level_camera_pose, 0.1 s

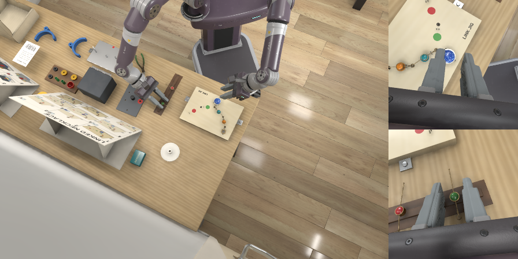R -208 1282 535, 62 66 -43, -57 0 -82, 29. L 58 1207 541, -65 75 7, 11 0 99, 25. Base. Camera 2109, -5 95 30, 100 5 0
R448821384562566457443500418029 L514802385435575507511500599025 B500500500

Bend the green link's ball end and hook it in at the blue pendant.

R448821384562566457443500418000
